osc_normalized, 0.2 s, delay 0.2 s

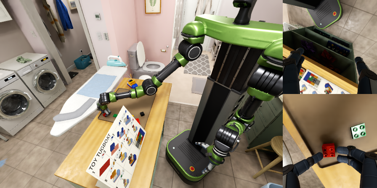R 699 -506 29, 1 -3 -100, -40 92 -3, 30, tips 0 -24 130, 12 23 130, -12 23 131. L 360 211 105, 4 -40 -92, 56 77 -31, 126, tips 0 75 145, 12 -74 147, -12 -74 147. Base. Camera 787 325 880, -37 -66 -65, -84 54 -6

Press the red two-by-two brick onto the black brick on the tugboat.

[0.000, 0.000, 0.000, 0.000, 0.000, 0.000, 0.75, 0.000, 0.018, 0.000, 0.000, -0.017, 0.000, 0.000, -0.017, 0.000, 0.000, 0.000, 0.000, 0.000, 0.000, 0.000, -1.00, 0.000, 0.000, 0.000, 0.000, 0.000, 0.000, 0.000, 0.000, 0.000, 0.000, 0.000, 0.000]
